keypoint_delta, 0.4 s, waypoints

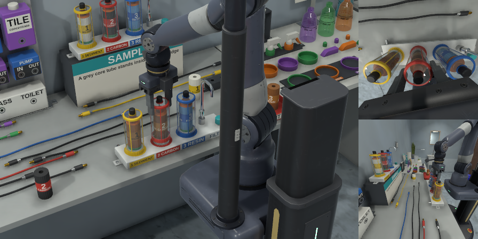R -77 993 1474, 0 100 0, 74 0 67, 56. Base. Camera 1949, -1 58 82, 100 2 0

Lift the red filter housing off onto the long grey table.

R484349488510500507493499497 B500500500
